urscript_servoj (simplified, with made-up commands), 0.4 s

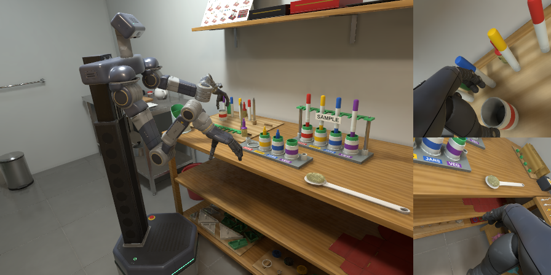R joints 12 26 15 109 10 -101 -22, 481 -320 131, 0 0 -100, 100 0 0, 96, tips 15 -12 123, 21 106 124, 4 106 125, -13 107 122, -28 104 102. L joints 1 71 85 87 -45 -67 -47, 458 562 112, 0 0 -100, -71 -70 0, 72, tips 15 -3 125, 24 -91 125, 6 -90 125, -10 -40 66, -22 -39 60. Torso joints 573. Base. Camera 520 -1315 602, -10 93 -36, 99 7 -9
right: servoj([0.2043, 0.4593, 0.2565, 1.8994, 0.1668, -1.7570, -0.3882])
right: rq_move(0)
right: set_thumb([0.015, -0.012, 0.123])
right: set_index([0.021, 0.106, 0.124])
right: set_middle([0.004, 0.106, 0.125])
right: set_ring([-0.013, 0.107, 0.122])
right: set_little([-0.028, 0.104, 0.102])
left: servoj([0.0125, 1.2435, 1.4887, 1.5218, -0.7810, -1.1646, -0.8136])
left: rq_move(63)
left: set_thumb([0.015, -0.003, 0.125])
left: set_index([0.024, -0.091, 0.125])
left: set_middle([0.006, -0.090, 0.125])
left: set_ring([-0.010, -0.040, 0.066])
left: set_little([-0.022, -0.039, 0.060])
set_torso([0.573])
set_base([0.000, 0.000, 0.0000])

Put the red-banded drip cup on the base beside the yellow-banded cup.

left: servoj([0.0109, 1.1638, 1.5341, 1.4882, -0.6998, -1.1017, -0.8249])
left: set_little([-0.021, -0.039, 0.060])
set_base([0.000, 0.000, 0.0001])
